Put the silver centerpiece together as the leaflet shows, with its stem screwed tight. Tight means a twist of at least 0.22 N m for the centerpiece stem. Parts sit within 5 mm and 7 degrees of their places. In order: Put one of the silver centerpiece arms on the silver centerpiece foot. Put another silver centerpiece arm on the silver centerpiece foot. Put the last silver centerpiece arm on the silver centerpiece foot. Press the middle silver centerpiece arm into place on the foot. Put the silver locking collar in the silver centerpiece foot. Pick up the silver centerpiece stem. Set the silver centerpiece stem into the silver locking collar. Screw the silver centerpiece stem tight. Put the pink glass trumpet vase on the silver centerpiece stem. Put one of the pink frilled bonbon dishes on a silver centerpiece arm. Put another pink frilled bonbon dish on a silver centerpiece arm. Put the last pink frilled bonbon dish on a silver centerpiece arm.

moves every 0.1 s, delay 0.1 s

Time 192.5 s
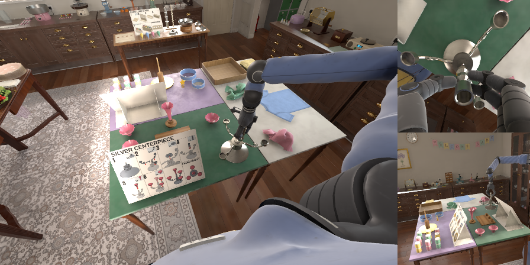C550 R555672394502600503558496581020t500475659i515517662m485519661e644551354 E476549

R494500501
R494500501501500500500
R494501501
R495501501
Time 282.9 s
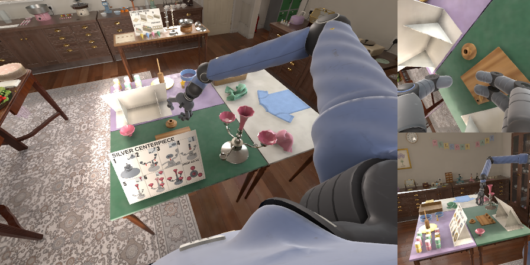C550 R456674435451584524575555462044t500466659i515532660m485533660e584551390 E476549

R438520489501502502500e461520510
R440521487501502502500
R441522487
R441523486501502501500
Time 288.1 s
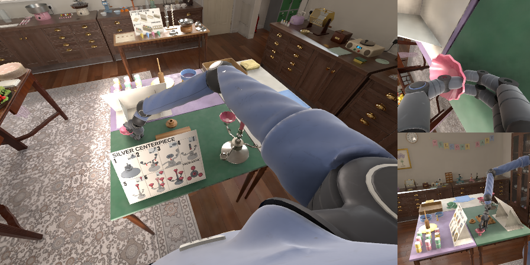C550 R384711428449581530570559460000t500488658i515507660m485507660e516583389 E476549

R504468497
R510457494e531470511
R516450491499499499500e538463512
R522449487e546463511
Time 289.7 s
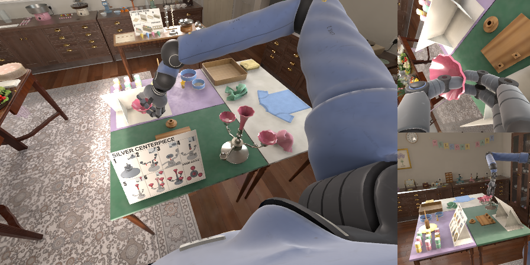C550 R441634401450583526574556464000t500488658i515507660m485507660e581530389 E476549

R554481472498498498500e580498471
R555486472499498498500e581503467
R556491471499498498500e584508462
R557496470499498498500e584514457
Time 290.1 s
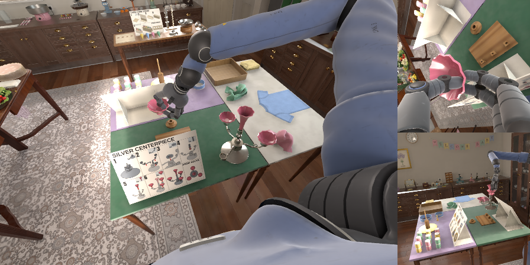C550 R465628390450584524576555465000t500488658i515507660m485507660e606528379 E476549

R557502470499497498500e585520451
R557508470498497498500e586526445
R556515471e582531440
R554521473499498498500
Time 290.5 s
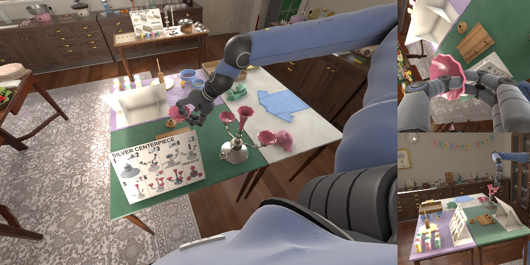C550 R491630377451584522578554467000t500488658i515507660m485507660e632534363 E476549

R551530474499498498500
R547536475499498498500
R544541476
R540544479499499499500
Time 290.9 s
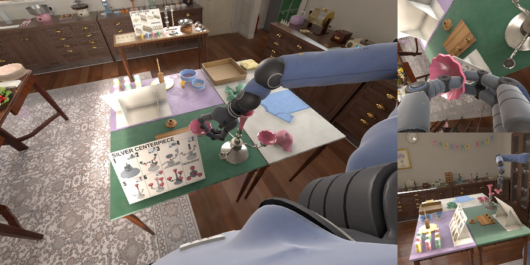C550 R512645367452585520580552469000t500488658i515507660m485507660e654548343 E476549

R537545481499498499500
R535546482
R530544484499499499500
R525541486
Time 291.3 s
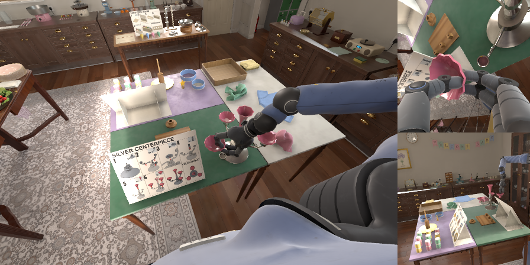C550 R527665360452586518581551470000t500488658i515507660m485507660e665556325 E476549

R517532491
R509523495
R502513497
hold
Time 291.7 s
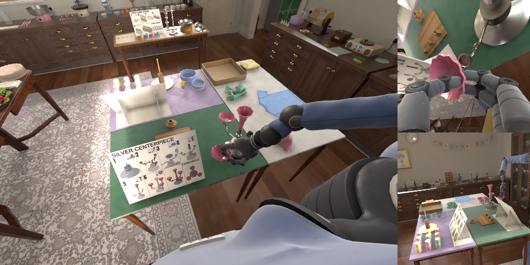C550 R533675357452586517581551470000t500488658i515507660m485507660e668558320 E476549

hold
hold
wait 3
R496500500
hold
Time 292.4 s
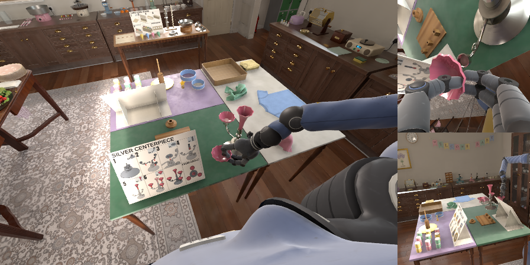C550 R533675357452586517581551470000t500488658i515507660m485507660e668558321 E476549

R497501500
hold
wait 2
R499500500
R500501502501500499500
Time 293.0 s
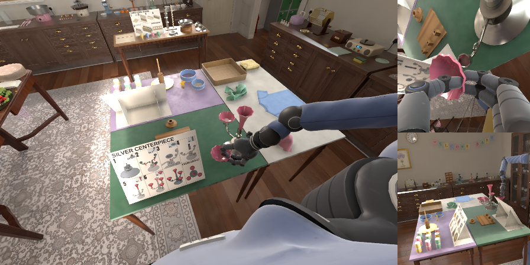C550 R533675357452586517581551470000t500488658i515507660m485507660e668558321 E476549

R500501503
R500501504
R501501504
R501501504500500499500
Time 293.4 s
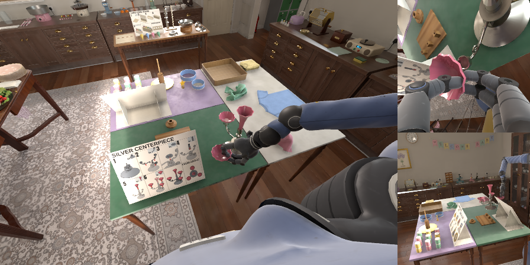C550 R534676359453586518581550471000t500488658i515507660m485507660e668558321 E476549

R501501503501500499500
R501501503
R501501503500500499500
R501501504500500499500t500515491i500484490m500485490
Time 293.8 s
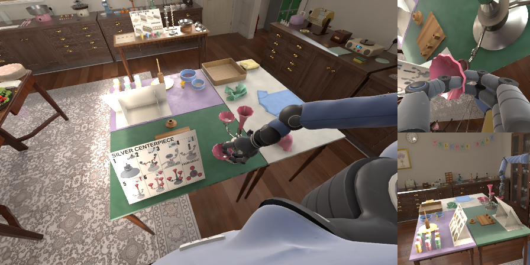C550 R535676361454587519582550471000t500488658i515507660m485507660e668557321 E476549

R500501504
R501501503501500499500
R501502503
R501502503
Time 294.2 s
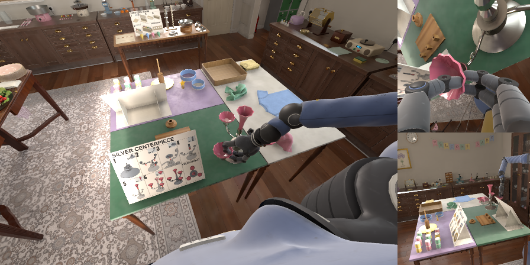C550 R536676363455587520582549472000t500488658i515507660m485507660e668557321 E476549

R500503502
R499505501
R498505500
R498505499
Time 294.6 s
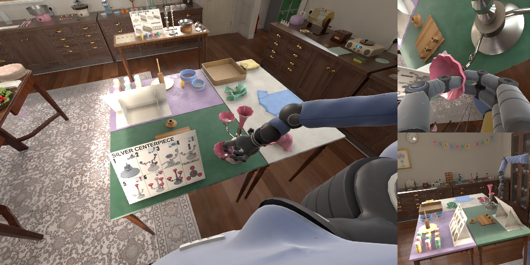C550 R537678364455587520582549472000t500488658i515507660m485507660e668558321 E476549

R498505499
R499505499
R498506499
R497507500
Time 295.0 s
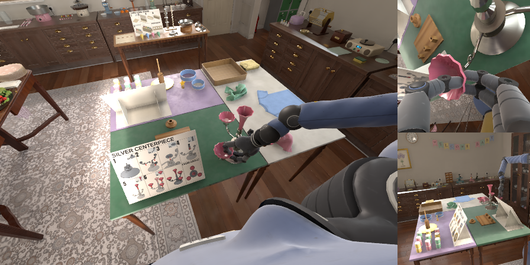C550 R537680364455587520582549472000t500488658i515507660m485507660e667558322 E476549

R498506500
R499505500
R499504499
R499499499
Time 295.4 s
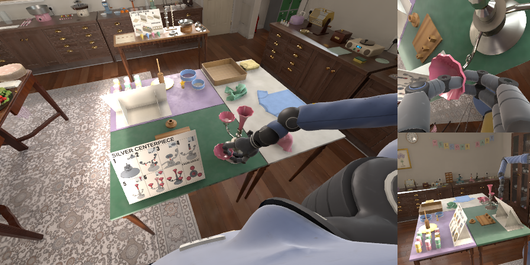C550 R537681364455587520582549472000t500488658i515507660m485507660e667558323 E476549

hold
hold
hold
hold
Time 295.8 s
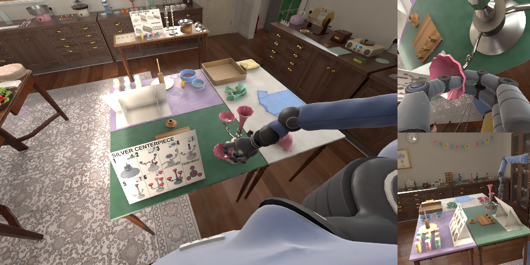C550 R537681364455587520582549472000t500488658i515507660m485507660e667558322 E476549

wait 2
R498500499t500509495i500491494m500491494
Rt500501500i500499500m500499500
R498500500t500499500i500501500m500501500
R498500500t500497500i500503500m500503500
Rt500496499i500504499m500504499
